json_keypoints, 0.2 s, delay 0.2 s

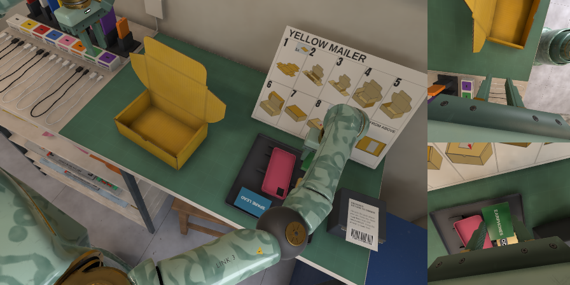R 679 -443 62, 12 0 -99, 10 -99 1, 53. L 555 204 233, 0 -11 -99, -100 1 0, 29. Base. Camera 171 -353 747, 49 23 -84, 51 -85 7
{"right": {"points": [664.8, -442.7, 181.4, 675.6, -406.5, 61.8, 683.1, -478.9, 62.7]}, "left": {"points": [554.9, 217.0, 352.2, 530.1, 204.4, 233.0, 579.2, 204.0, 232.9]}, "base": [0.0, 0.0, 0.000]}

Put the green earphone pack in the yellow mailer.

{"right": {"points": [625.0, -379.2, 214.7, 636.8, -348.2, 95.2, 641.6, -410.8, 95.9]}, "left": {"points": [554.5, 217.1, 352.3, 529.7, 204.5, 233.0, 578.9, 204.1, 232.9]}, "base": [-0.2, 0.1, 0.000]}
